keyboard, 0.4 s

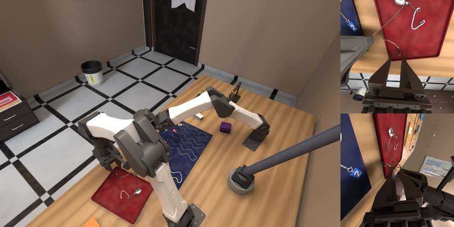R -136 678 404, -58 39 -72, 4 -86 -50, 17. L -204 679 380, 4 100 0, -71 3 -71, 26. Camera 737, 2 68 73, 100 -2 0

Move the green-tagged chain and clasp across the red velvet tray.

L> a7 f24
